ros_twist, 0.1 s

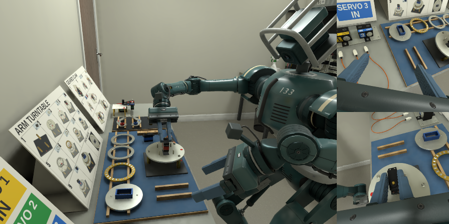R 527 6 122, 0 78 -63, 100 -1 0, 19. L 490 310 170, 66 -39 -64, -51 -86 -1, 91. Base. Camera 650 693 495, -17 -92 -36, -98 17 3

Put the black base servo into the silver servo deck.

right_twist: {linear: {x: -0.001, y: 0.000, z: -0.011}, angular: {x: 0.00, y: 0.00, z: 0.00}}
right_gripper: {position: 0.000}
left_twist: {linear: {x: 0.000, y: 0.000, z: 0.000}, angular: {x: 0.00, y: 0.00, z: 0.00}}
left_gripper: {position: 0.091}
cmd_vel: {linear: {x: 0.000, y: 0.000}, angular: {z: 0.00}}
